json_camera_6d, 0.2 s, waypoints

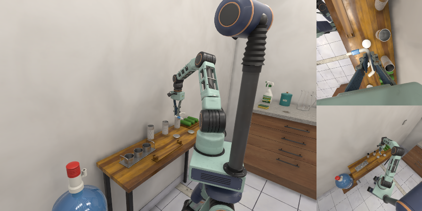R 149 64 1393, -1 95 31, -74 -21 64, 11. Base. Camera 684, 1 -95 -30
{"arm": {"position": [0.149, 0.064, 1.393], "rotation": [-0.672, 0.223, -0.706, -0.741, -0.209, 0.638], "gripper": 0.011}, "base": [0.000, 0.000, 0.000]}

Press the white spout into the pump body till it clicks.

{"arm": {"position": [0.099, 0.057, 1.358], "rotation": [-0.684, 0.212, -0.698, -0.729, -0.222, 0.648], "gripper": 0.000}, "base": [0.000, 0.000, 0.000]}
